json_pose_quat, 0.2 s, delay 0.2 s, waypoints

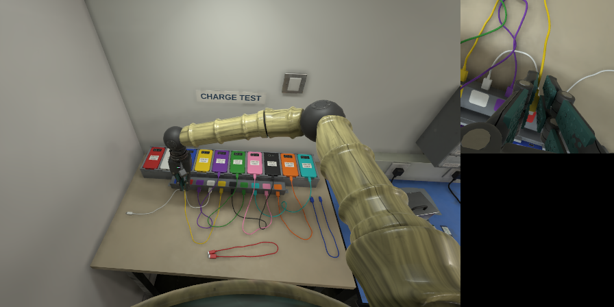R 730 59 926, -12 1 -99, 18 98 -1, 11. Base. Camera 130 -17 1675, 70 -14 -70, -19 -98 0
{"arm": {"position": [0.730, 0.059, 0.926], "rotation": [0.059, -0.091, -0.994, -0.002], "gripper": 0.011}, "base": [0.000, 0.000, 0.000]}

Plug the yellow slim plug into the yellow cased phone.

{"arm": {"position": [0.791, -0.005, 0.881], "rotation": [0.059, -0.129, -0.990, -0.004], "gripper": 0.000}}
